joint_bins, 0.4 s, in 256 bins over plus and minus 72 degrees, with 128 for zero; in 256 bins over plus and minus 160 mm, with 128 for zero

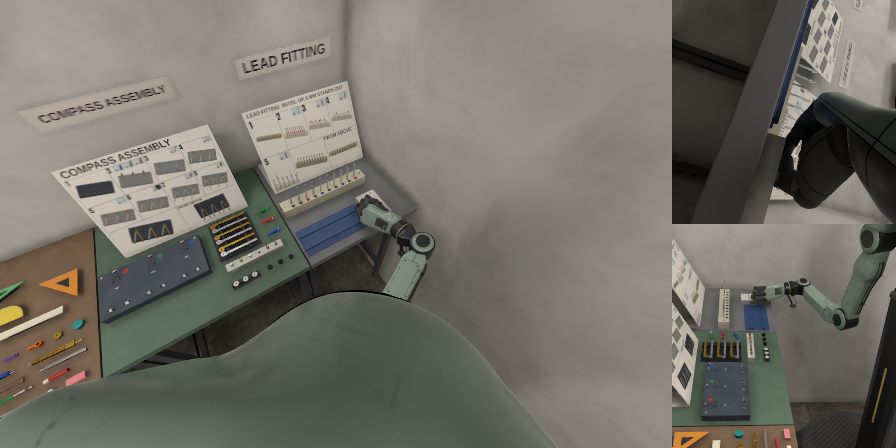R joints 19 9 90 82 -73 -152, 676 39 839, 93 28 -25, -24 95 18, 0, tips 22 49 128, 25 62 130, 8 52 81, -13 50 72. Torso joints 563. Base. Head 14 56. Camera 99 17 1531, 54 14 -83, 25 -97 0

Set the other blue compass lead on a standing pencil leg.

117 129 147 109 129 163 1 127 128 128 128 128 128 128 129 128 128 128 128 128 128 128 128 128 128
